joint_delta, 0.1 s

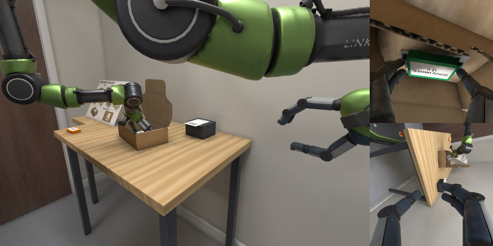R joints 39 40 54 17 -108 -128, 552 -448 204, -3 88 -47, -1 47 88, 39, tips 0 -29 145, 12 28 147, -12 27 146. L joints -18 -4 94 -45 -96 -51, 488 199 34, 38 11 -92, -26 96 1, 102, tips 0 60 145, 12 -59 146, -12 -59 146. Torso joints 668. Base. Camera 164 -599 325, 57 78 -28, 81 -59 0

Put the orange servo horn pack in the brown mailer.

R500500500500500500501i500500500m500500500 L502497536497478475501t500501500i500500500m500500500 B500500500
